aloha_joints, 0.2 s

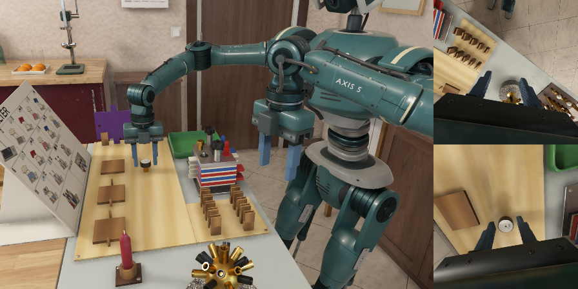R joints 88 31 -101 69 93 -77 -40, 568 -206 34, 0 0 -100, -98 21 0, 46. L joints 94 56 -76 110 98 -105 -114, 420 250 211, 0 0 -100, -18 98 0, 60. Torso joints 463. Base. Camera 785 733 522, -40 -82 -41, -90 43 2
[1.636, 0.978, -1.333, 1.919, 1.706, -1.832, -1.998, 0.54, 1.528, 0.542, -1.770, 1.210, 1.618, -1.349, -0.696, 0.42, 0.463, 0.000, 0.000, 0.000]

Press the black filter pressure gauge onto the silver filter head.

[1.636, 0.978, -1.333, 1.918, 1.706, -1.832, -1.998, 0.54, 1.528, 0.541, -1.770, 1.208, 1.617, -1.349, -0.697, 0.42, 0.463, 0.000, 0.000, 0.000]
